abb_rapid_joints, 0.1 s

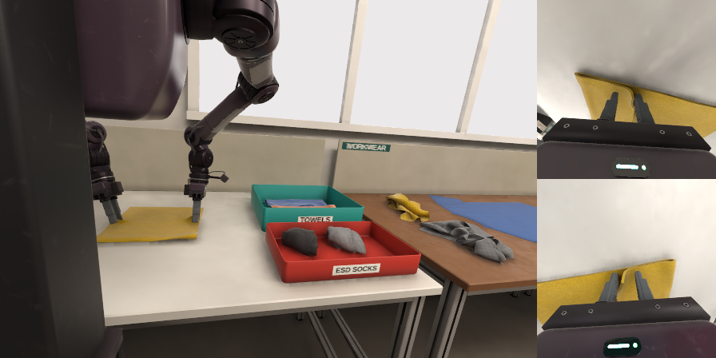R joints 79 18 -121 67 -61 16 53, 463 -130 849, -26 6 -96, -97 2 26, 30. L joints 64 28 -94 64 -66 11 34, 466 119 848, -25 -33 -91, 97 -2 -26, 30. Torso joints 859. Base. Camera -341 -193 1191, 95 -21 -23, -20 -98 7
T_ROB_R: MoveAbsJ [78.6,18.0,-120.7,67.1,-60.7,16.1,53.3], vmax, fine, tool0;
T_ROB_R: g_MoveTo 29.8;
T_ROB_L: MoveAbsJ [63.5,28.2,-93.8,63.5,-66.3,10.9,34.4], vmax, fine, tool0;
T_ROB_L: g_MoveTo 29.6;
Set_torso [859.2];
Set_base [0.0,0.0,0.0];

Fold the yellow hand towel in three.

T_ROB_R: MoveAbsJ [78.8,18.1,-120.6,67.3,-60.9,16.2,53.4], vmax, fine, tool0;
T_ROB_L: MoveAbsJ [63.7,28.5,-93.7,64.1,-66.4,10.5,34.7], vmax, fine, tool0;
